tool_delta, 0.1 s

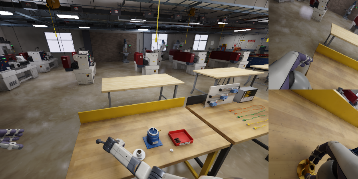R -130 752 541, 0 100 0, 28 0 96, 30, tips 15 24 124, 24 69 125, 6 69 125, -10 41 64, -22 40 58. L -440 331 285, 61 58 53, 72 -14 -68, 96, tips 15 12 123, 21 -106 124, 4 -106 125, -13 -107 122, -28 -104 102. Base. Camera 1644, 0 40 92, 100 0 0

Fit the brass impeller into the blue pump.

R500500500499500509499t500500500i500500500m500500500r500499501l501500501 L501501500 B500500500
